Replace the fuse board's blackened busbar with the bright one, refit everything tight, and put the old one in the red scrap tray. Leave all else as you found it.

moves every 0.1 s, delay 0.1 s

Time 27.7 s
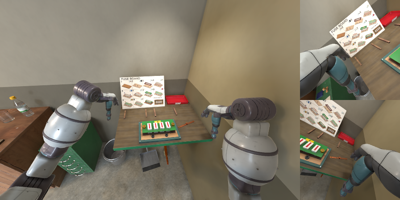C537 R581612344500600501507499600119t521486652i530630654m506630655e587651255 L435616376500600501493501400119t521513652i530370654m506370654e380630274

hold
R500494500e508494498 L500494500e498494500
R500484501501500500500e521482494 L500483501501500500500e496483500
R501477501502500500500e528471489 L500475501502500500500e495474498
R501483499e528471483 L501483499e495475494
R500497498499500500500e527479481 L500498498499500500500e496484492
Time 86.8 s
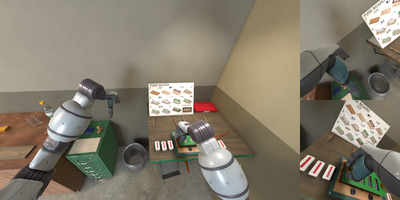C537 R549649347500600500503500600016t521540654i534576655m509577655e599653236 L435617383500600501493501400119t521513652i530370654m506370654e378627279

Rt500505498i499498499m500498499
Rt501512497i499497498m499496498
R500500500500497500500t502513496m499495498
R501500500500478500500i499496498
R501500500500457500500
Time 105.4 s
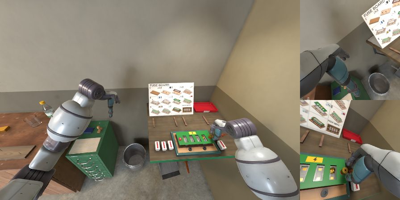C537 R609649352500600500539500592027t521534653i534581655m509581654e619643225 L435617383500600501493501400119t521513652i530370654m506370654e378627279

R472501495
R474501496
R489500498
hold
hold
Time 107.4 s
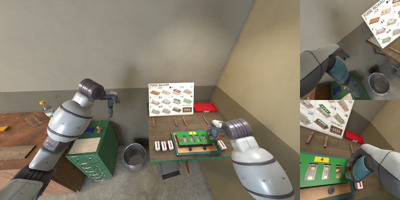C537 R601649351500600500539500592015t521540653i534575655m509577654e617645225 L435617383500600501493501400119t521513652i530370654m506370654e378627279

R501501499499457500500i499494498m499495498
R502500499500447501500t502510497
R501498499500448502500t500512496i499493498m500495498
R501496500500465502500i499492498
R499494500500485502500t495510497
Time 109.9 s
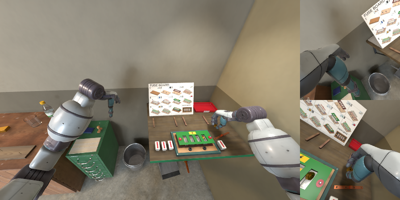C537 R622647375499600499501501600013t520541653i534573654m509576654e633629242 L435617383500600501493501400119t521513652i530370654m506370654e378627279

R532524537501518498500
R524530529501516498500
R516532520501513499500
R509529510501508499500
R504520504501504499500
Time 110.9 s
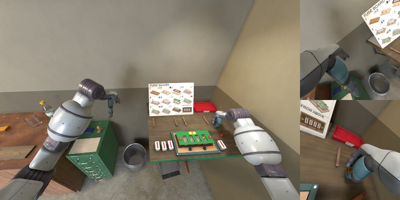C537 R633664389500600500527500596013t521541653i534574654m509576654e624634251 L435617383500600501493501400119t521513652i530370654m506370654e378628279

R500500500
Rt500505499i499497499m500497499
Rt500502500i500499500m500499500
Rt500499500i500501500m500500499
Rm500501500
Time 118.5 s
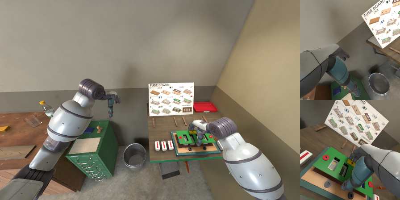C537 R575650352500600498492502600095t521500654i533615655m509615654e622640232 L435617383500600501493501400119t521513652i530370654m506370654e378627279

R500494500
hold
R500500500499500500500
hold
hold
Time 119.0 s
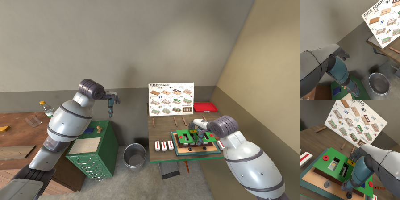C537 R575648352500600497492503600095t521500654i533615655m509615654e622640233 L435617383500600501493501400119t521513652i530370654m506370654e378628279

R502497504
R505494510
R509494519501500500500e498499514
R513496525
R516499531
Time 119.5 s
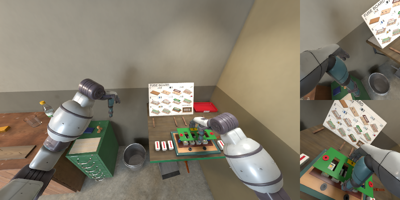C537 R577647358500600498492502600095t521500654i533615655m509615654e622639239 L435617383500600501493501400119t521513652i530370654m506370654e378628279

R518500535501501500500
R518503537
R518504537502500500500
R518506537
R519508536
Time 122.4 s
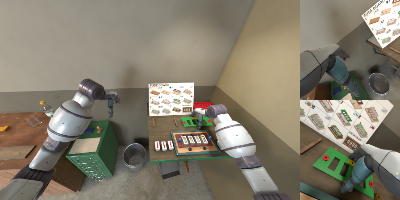C537 R595664397500600500492500600106t521494654i534621655m509621654e616636260 L435617383500600501493501400119t521513652i530370654m506370654e378627279

R500498500i500505500m500505500
R500494500t500496499
R500489500t500498500
R500486500
R500485500
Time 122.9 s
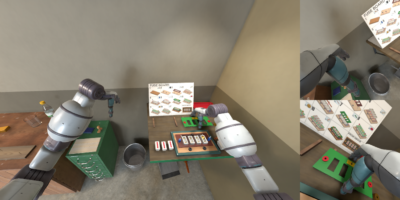C537 R595661397500600501492499600116t521490653i534626655m509626654e617635261 L435617383500600501493501400119t521513652i530370654m506370654e378628279

R500490500
R500496500
hold
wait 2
Ri498501500m499492500
Rt500498499i494502499m498470493
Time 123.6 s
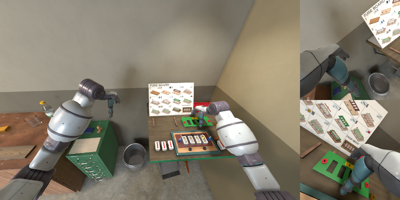C537 R595657397500600500492500600116t521490653i534626655m509626654e618634262 L435617383500600501493501400119t521513652i530370654m506370654e378627279

Rt500497499i491502499m498441470
Ri492502499m500439445
Ri494502499m501462452
Rt500499500m501487473
Rt500499500m501497491
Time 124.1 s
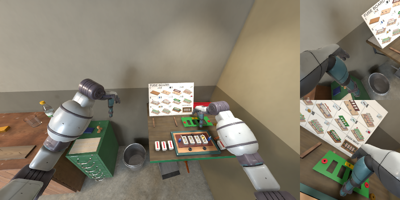C537 R595657397500600500492500600085t521487652i523629653m508556601e618634262 L435617383500600501493501400119t521513652i530370654m506370654e378628279

Ri499500500m501499493
R500499500t500501500i499498500
R500496498501500498500t500505501i499495501m500500497
R499492495501500495500t500508501i500493501
R498489491501499493500t500510501i500491501
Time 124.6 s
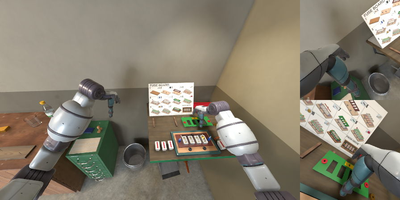C537 R596656396502600501492499600080t521489652i521626653m509555593e618634261 L435617383500600501493501400119t521513652i530370654m506370654e378628279

R497488488502499492500t500511501i500490501
R497488485502499491500t500511500i500489500
R496490483501500491500t500511500i500489500
R496489482501500491500t500511500i500489500
R496491480501499492500t500511500i500490500
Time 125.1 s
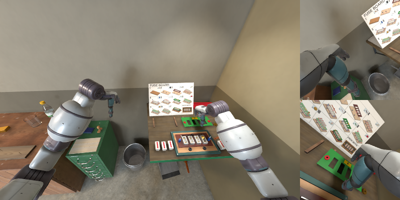C537 R595650389517598505491497600055t522506653i522609654m509555593e622634256 L435617383500600501493501400119t521513652i530370654m506370654e378628279

R496492478501499492500t500511500i500489500
R496493477501499491500t500510500i500489500
R495494476501499491500t500509500i500489500
R495495476501499491500t500509500i501489500
R495496476501500491500t500509500i501489500
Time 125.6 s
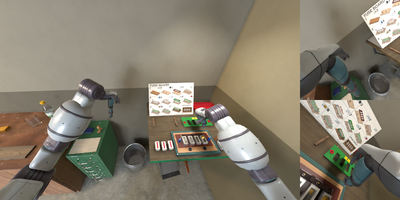C537 R593646377532594508489495599032t521521653i522593654m509555593e626633248 L435617383500600501493501400119t521513652i530370654m506370654e378628279

R495497477501500491500t500509500i501496500
R495499476501499492500t500503500i500496500
R495500477501499492500t500504500
R496502478501499491500t500502499
R496503479501500491500t501512498i502489498m500500497
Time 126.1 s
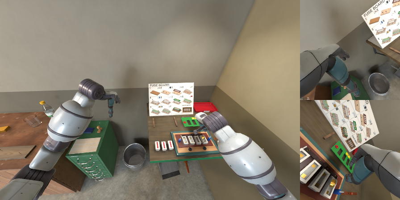C537 R592645364548587512487494599018t521531653i523584655m509555593e629633240 L435617383500600501493501400119t521513652i530370654m506370654e378628279

R496504480501500491500t500502500i500499500m500499500
R495505482501499491500t501506499i501494499m500500499
R496507484501499491500t499496501i499505501m500500502
R497509486502499491500i499504501
R498510489502500492500m500500501
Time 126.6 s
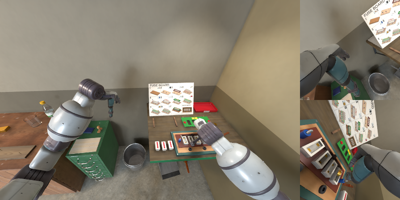C537 R591647356560579514485493599011t522535653i523580654m509554592e630634233 L435617383500600501493501400119t521513652i530370654m506370654e378628279

R498511492501500492500t500498500
R499509495501500493500
R499508497500499495500
R499504498500500497500
R500502499500500499500
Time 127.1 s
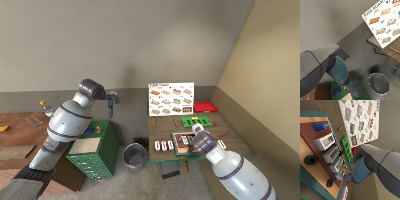C537 R590651352569571516484493598016t521532653i523584655m509554593e630635231 L435617383500600501493501400119t521513652i530370654m506370654e378627279

hold
hold
R499504500501499500500
R498509500502498500500
R498510500
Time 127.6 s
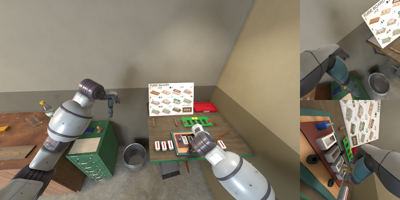C537 R590653352569570517483492598016t521532653i523584655m509554593e630635229 L435617383500600501493501400119t521513652i530370654m506370654e378628279

R499507500
R500504501
hold
R500501500t502498501
hold
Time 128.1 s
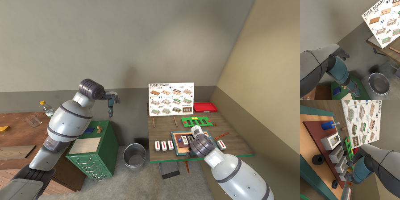C537 R590655353569570518482491598015t520534653i523584655m509554593e629635229 L435617383500600501493501400119t521513652i530370654m506370654e378628279

hold
R500501499t503497501
R499501499t502500501i500498500
Rt502504500i501494500
Rt502504500
Rt502505500i501494500
Rt501504500i501494500
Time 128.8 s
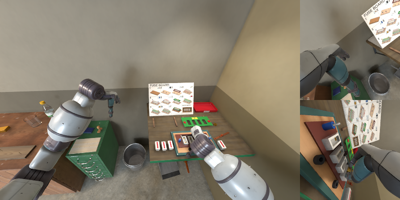C537 R589655352569570519482491598009t521537653i523580655m509554593e629635228 L435617383500600501493501400119t521513652i530370654m506370654e378628279

Rt501504500i501493500
Rt501502500i501495499
Rt501506498i501492497m500500498
Rt502511497i502488496m500499496
Rt502512497i502487496
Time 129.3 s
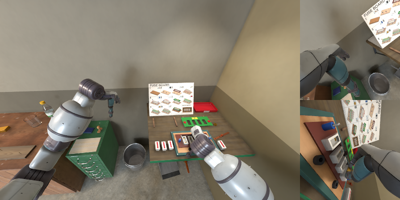C537 R589655352569570519482491598006t521539653i524577655m509554591e629635228 L435617383500600501493501400119t521513652i530370654m506370654e378628279

Ri502487496m500500496
R499499500m500500496
R499496500m500500496
R499494500t501510497i501489497m500500496
R499493500t501506498i501493498m500500496
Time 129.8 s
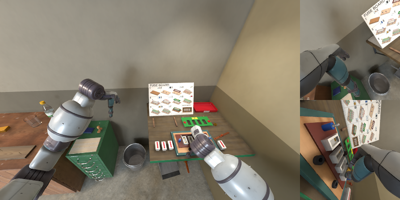C537 R589654352569570519482491598004t521540653i524575655m509554585e629635229 L435617383500600501493501400119t521513652i530370654m506370654e378627279

R500493500t501505499i501496499m500500496
R500494500m500501497
hold
R500499500m500501500
hold
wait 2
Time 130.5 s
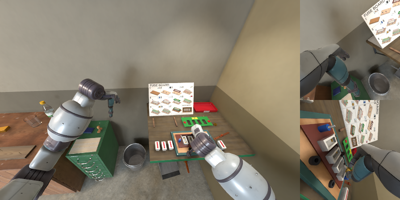C537 R589651352569570519482491598005t521540653i524576655m509555581e629635230 L435617383500600501493501400119t521513652i530370654m506370654e378627279

R498494503499500507500
R496488505497500515500
R494486507497501519500i500494499e502498509
R491489508497501520500e499500510
R488491511496501520500i500495499
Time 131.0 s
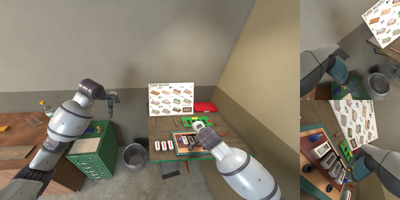C537 R585647354550585515485492599005t521540653i524576655m509555581e630634232 L435617382500600501493501400119t521513652i530370654m506370654e378628279

R486491513496501520500i501494498
R484495514497501519500i501495498
R483497514497501519500
R482498516497501520500
R481500517497501520500
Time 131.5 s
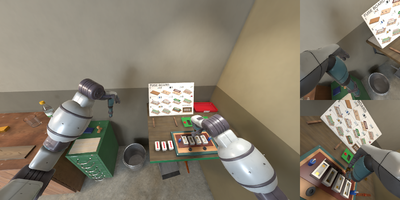C537 R576645361517598508489494599005t521540653i524576655m509555581e623638239 L435617383500600501493501400119t521513652i530370654m506370654e378627279

R479503518497501519500
R478503519497501519500
R477505519497501520500
R477506518497501520500
R477508519497501519500
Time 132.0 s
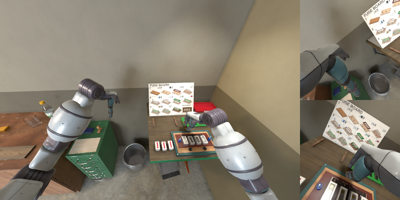C537 R562647370482598502492497600005t521540653i524576655m509555581e612644246 L435617382500600501493501400119t521513652i530370654m506370654e378627279

R477509519497501519500t501506498i501494499
R476511519497501519500t501505498i501495499
R477511518497501519500
R478512518497501520500
R479513517497501520500t500506499i500493498m500500499
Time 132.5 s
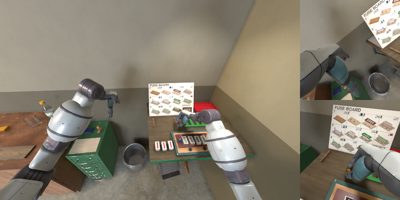C537 R548652380450586495493501600005t521540653i524576655m509555581e599649252 L435617383500600501493501400119t521513652i530370654m506370654e378627279

R480514516497501519500t500505499i500494498
R481514515497501519500t501506499i501493498
R482515514497502519500t501505499i501495499
R484516513497502519500
R486517511497501519500m500500501
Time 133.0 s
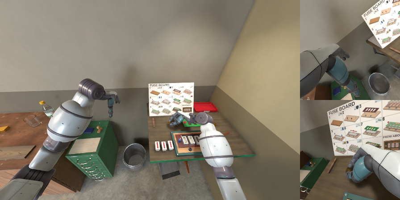C537 R537658387423563491493505600005t521540653i524576655m509555581e587653255 L435617383500600501493501400119t521513652i530370654m506370654e378627279

R489516509498501518500
R491514507498501513500
R493511505499501507500
R501500500500500500500t501506499i500493498m500500499
Ri501493498
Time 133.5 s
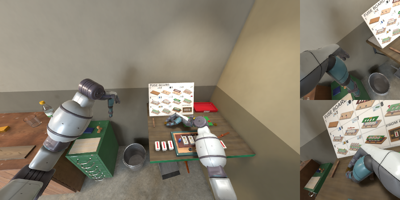C537 R534661390414550490492506600005t521540653i524576655m509555581e581654256 L435617382500600501493501400119t521513652i530370654m506370654e378627279

R500499501
Rm500500499
hold
R500500500500500498500t501505499i500494499
R499502500500500492500m500500501
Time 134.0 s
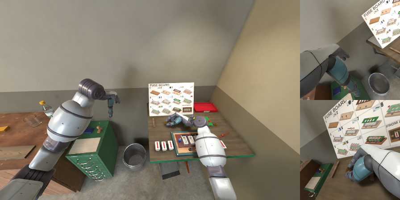C537 R534661390414551490492506600005t521540653i524576655m509555580e582654256 L435617383500600501493501400119t521513652i530370654m506370654e378627279

R498504500500499487500
R497506500500499490500t502506498i501494498
R498506501500500495500
R499505500500500498500
hold
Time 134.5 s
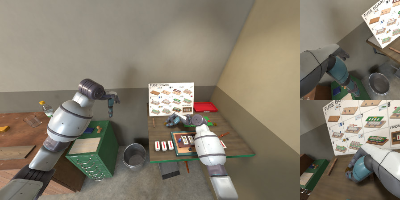C537 R533664390422562490493507599005t522540653i524575655m509555581e584653257 L435617383500600501493501400119t521513652i530370654m506370654e378627279

Rt500507498i501494498
Rt500508498i501492498m500500499
Rt500510498i501490498
R500501500i501489497m500501498
R500500500t501508498i501492498m500500499
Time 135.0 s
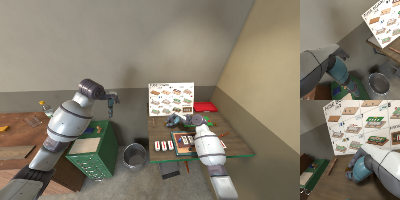C537 R533664390422562490493507599004t522541653i524575655m509555580e584653257 L435617383500600501493501400119t521513652i530370654m506370654e378627279

Rt500502499i500498499m500500501
Rt500499500i500501500
Ri500501500
Rt500499500i500501500
Ri500502500
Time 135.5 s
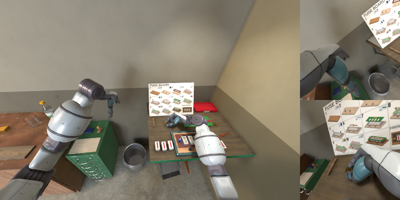C537 R533664390422562490493507599007t521539653i524577655m509555581e584653257 L435617383500600501493501400119t521513652i530370654m506370654e378627279

Rt501496500i500504500
Rt501492499i499509499m500499503
Rt500490500i498513499m500499506
Rt500493500i498513499m500500506
Ri498510500m500500507
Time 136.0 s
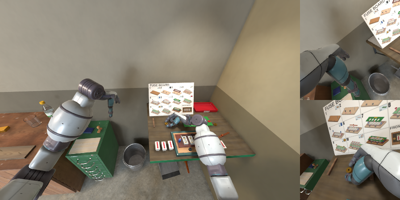C537 R533664390422562490493507599021t522530653i523587654m509554586e584653257 L435617383500600501493501400119t521513652i530370654m506370654e378627279

Rt500499500m500500506
Rm500500505
hold
Ri499503501
hold
Ri499502501
R500500500500500499500i499502501
R500492500501500493500i499501501
